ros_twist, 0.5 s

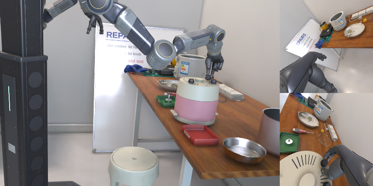R 546 -513 212, -1 0 -100, 99 13 -1, 28, tips 15 26 124, 24 69 125, 6 69 125, -10 43 56, -22 42 51. L 513 216 349, 0 0 -100, -100 0 0, 96, tips 15 12 123, 23 -106 124, 6 -106 125, -10 -40 66, -21 -39 60. Base. Camera -702 -907 460, 81 51 -28, 55 -83 9

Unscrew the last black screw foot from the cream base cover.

right_twist: {linear: {x: 0.001, y: 0.003, z: 0.000}, angular: {x: -0.01, y: 0.00, z: -1.99}}
right_gripper: {position: 0.031}
right_thumb: {thumb_x: 0.000, thumb_y: -0.003, thumb_z: 0.000}
right_index: {index_x: 0.000, index_y: 0.002, index_z: 0.000}
right_middle: {middle_x: 0.000, middle_y: 0.002, middle_z: 0.000}
right_ring: {ring_x: 0.000, ring_y: -0.004, ring_z: 0.012}
right_little: {little_x: 0.001, little_y: -0.003, little_z: 0.011}
left_twist: {linear: {x: 0.000, y: 0.000, z: 0.000}, angular: {x: 0.00, y: 0.00, z: 0.00}}
left_gripper: {position: 0.096}
left_thumb: {thumb_x: 0.000, thumb_y: 0.000, thumb_z: 0.000}
left_index: {index_x: 0.000, index_y: 0.000, index_z: 0.000}
left_middle: {middle_x: 0.000, middle_y: 0.000, middle_z: 0.000}
left_ring: {ring_x: 0.000, ring_y: 0.000, ring_z: 0.000}
left_little: {little_x: 0.000, little_y: 0.000, little_z: 0.000}
cmd_vel: {linear: {x: 0.000, y: 0.000}, angular: {z: 0.000}}
